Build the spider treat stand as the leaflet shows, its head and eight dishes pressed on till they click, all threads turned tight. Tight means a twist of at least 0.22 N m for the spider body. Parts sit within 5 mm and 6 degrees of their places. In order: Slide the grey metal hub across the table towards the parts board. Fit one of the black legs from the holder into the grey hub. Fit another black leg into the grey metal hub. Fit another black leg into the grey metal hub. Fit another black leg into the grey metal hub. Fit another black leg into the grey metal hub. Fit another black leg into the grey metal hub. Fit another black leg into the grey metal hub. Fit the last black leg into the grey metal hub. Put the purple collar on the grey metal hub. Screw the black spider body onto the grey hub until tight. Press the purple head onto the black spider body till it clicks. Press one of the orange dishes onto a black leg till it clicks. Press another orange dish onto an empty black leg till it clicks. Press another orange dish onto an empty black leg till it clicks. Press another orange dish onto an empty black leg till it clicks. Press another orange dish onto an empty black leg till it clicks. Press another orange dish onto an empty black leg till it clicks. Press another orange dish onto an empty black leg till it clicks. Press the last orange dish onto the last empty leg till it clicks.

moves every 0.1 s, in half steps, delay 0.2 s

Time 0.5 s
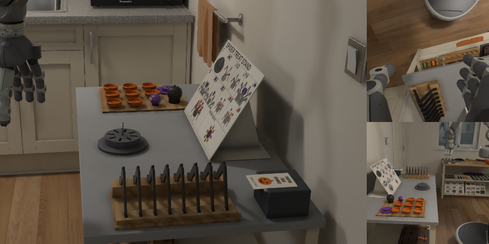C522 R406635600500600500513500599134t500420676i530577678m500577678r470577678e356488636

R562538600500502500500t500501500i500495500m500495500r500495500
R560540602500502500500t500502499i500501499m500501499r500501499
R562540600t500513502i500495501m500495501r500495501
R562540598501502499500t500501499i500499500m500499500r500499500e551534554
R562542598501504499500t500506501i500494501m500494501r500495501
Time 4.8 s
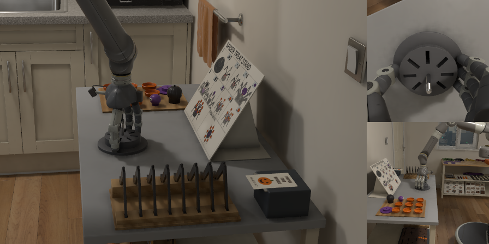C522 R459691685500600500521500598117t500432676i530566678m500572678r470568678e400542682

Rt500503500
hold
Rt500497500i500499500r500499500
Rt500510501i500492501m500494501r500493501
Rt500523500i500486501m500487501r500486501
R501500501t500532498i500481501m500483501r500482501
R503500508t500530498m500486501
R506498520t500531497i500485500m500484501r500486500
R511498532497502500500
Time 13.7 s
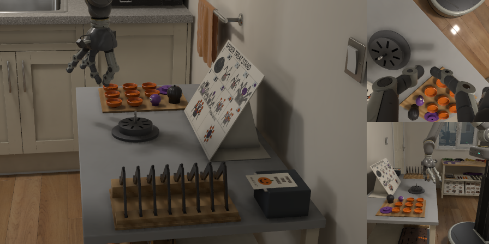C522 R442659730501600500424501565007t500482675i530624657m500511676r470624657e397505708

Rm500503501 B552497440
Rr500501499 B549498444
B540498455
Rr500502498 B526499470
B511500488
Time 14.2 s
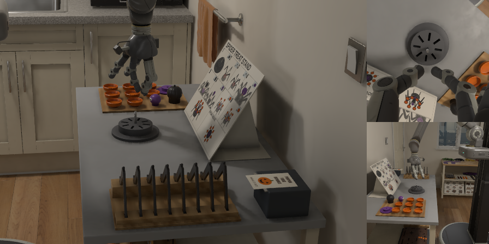C522 R474660713500600500438500578013t500480676i530625657m500517678r470623659e423506701

R494496503
hold
hold
R501502499
hold
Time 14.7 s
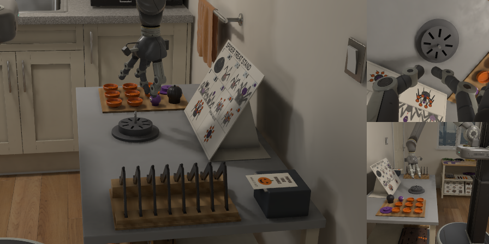C522 R479660709500600500441500581013t500480676i530625657m500517678r470623659e430506698

hold
hold
R500500500500498500500
R500500500
R500498494
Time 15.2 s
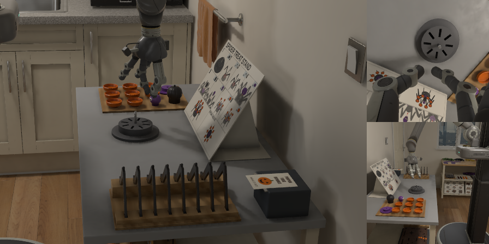C522 R479660709500600500440500580013t500480676i530625657m500517678r470623659e430506698

R498492473499494501500
R496488449496488504500
R494488420494480506500
R491492397493472507500
R490494380492468509500
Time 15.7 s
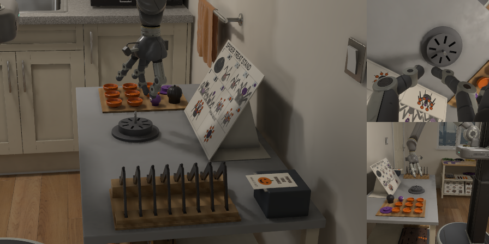C522 R479658701498600498435500576013t500480676i530625657m500517678r470623659e430505695

R490496374492466509500
R489496373490466507500e498500453
R487498372489466506500e498500462
R489498373489466506500
R489500373487468505500e497504448
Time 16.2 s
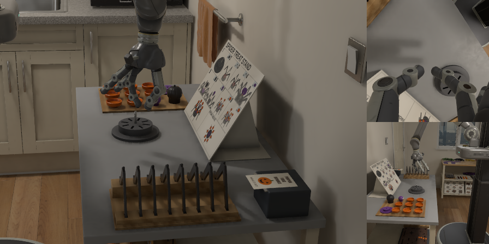C522 R476657668493599489415500552013t500480676i530625657m500517678r470623659e430504679

R487500372487468505500e493506438
R487500372487466505500e489506431
R489500373486466503500e484506432
R487502372486466500500e483508434
R489504373486466500500e483508442
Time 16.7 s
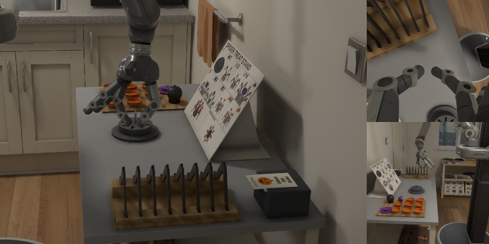C522 R472657628494597475402499518013t500480676i530625657m500517678r470623659e427505659

R487504374487466499500e483510445
R489506381487468499500e485512449
R489508393489472497500r500503497
R493512418491478497500
R495512445494486497500
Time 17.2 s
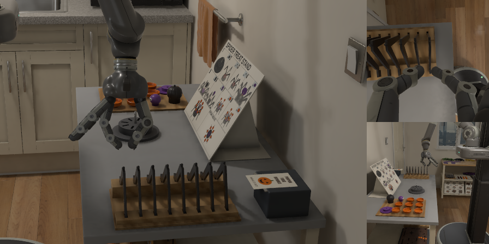C522 R469658595504593464401499487013t500480676i530625657m500517678r470623659e422508643

R498506473494494497500
hold
hold
R501500501500500500500
hold
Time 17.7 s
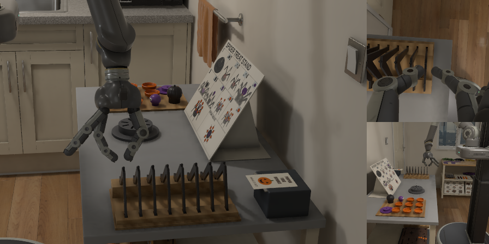C522 R468660587508592462402500480013t500480676i530625657m500517678r470622659e423510642

hold
R503510497
R506520494
R504530496500502500500
R503532497
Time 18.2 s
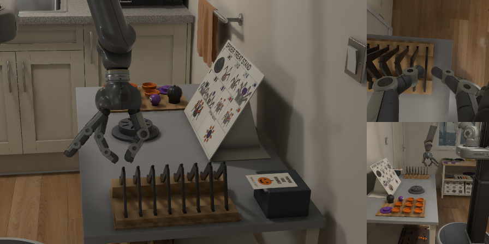C522 R468662587507592462402500480013t500480676i530625657m500517678r470622659e424511642

R500526500
R501516501
R500508500
hold
hold
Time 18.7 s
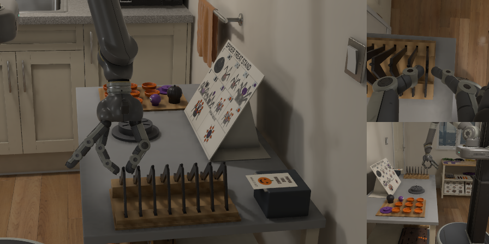C522 R469668586507592462402500481013t500480676i530625657m500517678r470622659e428517641

hold
Rt500505500m500496500r500502498
hold
Rm500495500
Rt500505500m500495500r500503497
Rt500505500m500495500
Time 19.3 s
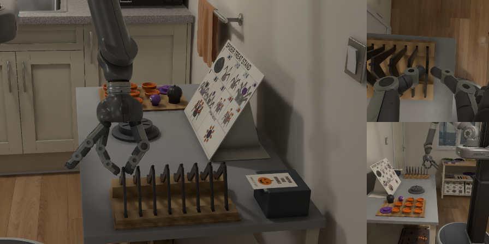C522 R469668586507592462402500481007t500484676i530625657m500514678r470622660e428517642

Rt500504498m500493497r500503497
Rt500514493i500495504m500477488r500500499
Rt500523487i500493506m500464477r500497503
R500492500t500526485i500493506m500460474r500494505
R500476500t500526486i500492506r500494505
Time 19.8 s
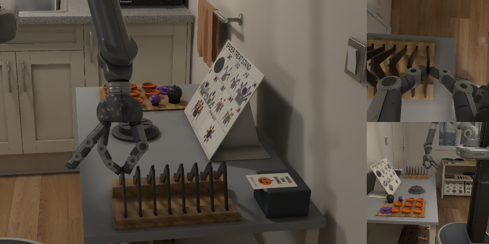C522 R469668586507592462402500481000t500487675i530622659m500511677r470619662e428517642

R496458507500498500500i500492506r500493505
R488446521500494500500i500492506r500494504
R476446549500488500500i500492505r500496503
R462458577501482501500i500492505r500495503
R460470589500480503500i500493504
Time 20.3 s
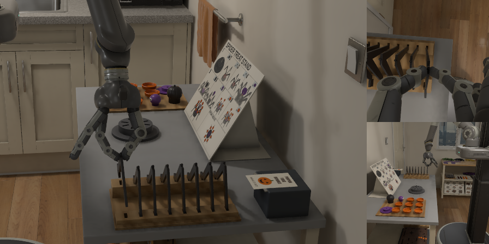C522 R467659589509592462402500478000t500488675i530611668m500510677r470610669e424510643

R469480578499482501500i500493504r500498501
R479484568499484501500i500494503r500497501
R480486564500484503500e484474537
R478484578500480503500i500496502r500496502
R478480598501474501500i500496502r500494503
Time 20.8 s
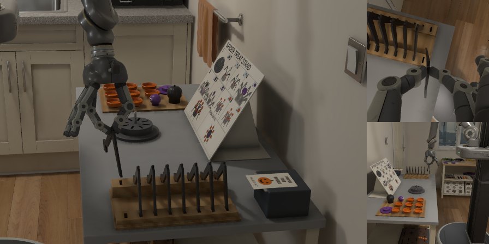C522 R459651613515592464409499460000t500488675i530599674m500510677r470603673e421497666

R488476616500470500500
R497476622499468501500
R507478620500468503500r500497501
R515482617500468503500
R525484615499468501500i500499500r500497501
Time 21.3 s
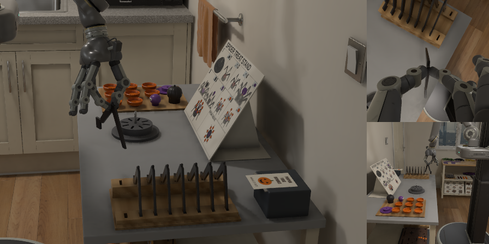C522 R456645640523592468421498438000t500488675i530596676m500510677r470598675e412488672

R536486615499466501500e490492548
R546490611500466503500e497500541
R555494608500468503500e508506538
R563502602500468500500
R571508599500468500500
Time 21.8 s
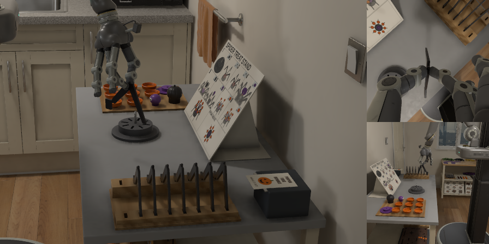C522 R467641674530592475447495416000t500488675i530595676m500510677r470594676e409486689

R577520590500470500500
R581532583500474500500
R574550568500478500500
R563566550501482499500
R543566530501488499500e549560539
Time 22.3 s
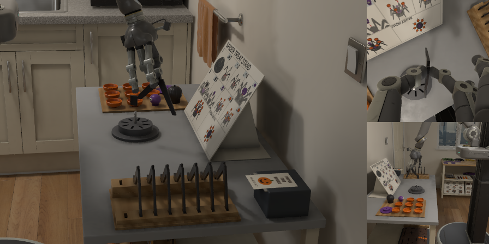C522 R486647697535592482469494405000t500488675i530595676m500510677r470594676e418493695

R521558512e535548533
R507536504500498497500e520528517
R501512499e509510505
hold
hold
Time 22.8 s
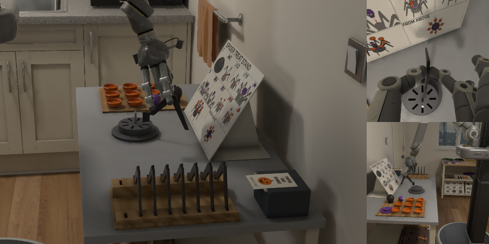C522 R494662703536592485476494403000t500488675i530595676m500510677r470594676e430507703

R499506507500498500500
R499512516501496501500
R499512513
R500510506500498500500
R500508500
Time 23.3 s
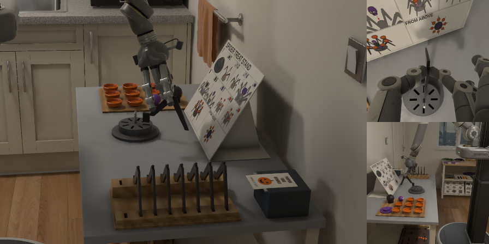C522 R494663705536592486478494403000t500488675i530595676m500510677r470594676e431508704

R500508500
R500510500
R500512500
hold
hold
